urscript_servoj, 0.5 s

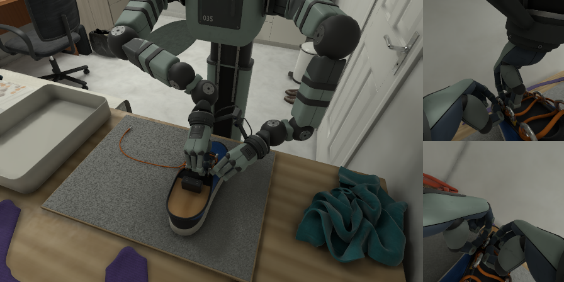R joints 71 6 92 82 28 63 -55, 592 110 104, 36 24 -90, 93 -3 36, 0, tips 15 29 91, 16 46 92, 6 37 58, -8 35 51. L joints 96 23 6 90 -71 36 -53, 593 130 107, 51 -61 -61, -76 3 -65, 0, tips 15 -31 91, 16 -42 92, 5 -37 57, -8 -35 51. Torso joints 742. Base. Camera 939 224 582, -68 -19 -71, -30 95 3
servoj([1.2434, 0.0998, 1.6113, 1.4258, 0.4898, 1.1072, -0.9528]) # right
rq_move(255) # right
set_thumb([0.015, 0.029, 0.091]) # right
set_index([0.016, 0.046, 0.092]) # right
set_middle([0.006, 0.037, 0.058]) # right
set_ring([-0.008, 0.035, 0.051]) # right
servoj([1.6817, 0.4006, 0.1080, 1.5742, -1.2387, 0.6198, -0.9197]) # left
rq_move(255) # left
set_thumb([0.015, -0.031, 0.091]) # left
set_index([0.016, -0.042, 0.092]) # left
set_middle([0.005, -0.037, 0.057]) # left
set_ring([-0.008, -0.035, 0.051]) # left
set_torso([0.742])
set_base([0.000, 0.000, 0.0000])

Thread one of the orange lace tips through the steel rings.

rq_move(232) # right
set_thumb([0.015, 0.025, 0.091]) # right
set_index([0.015, 0.053, 0.092]) # right
set_middle([0.006, 0.037, 0.062]) # right
set_ring([-0.008, 0.034, 0.054]) # right
set_thumb([0.015, -0.034, 0.089]) # left
set_index([0.017, -0.040, 0.090]) # left
set_middle([0.005, -0.037, 0.058]) # left
set_base([0.000, 0.000, -0.0002])
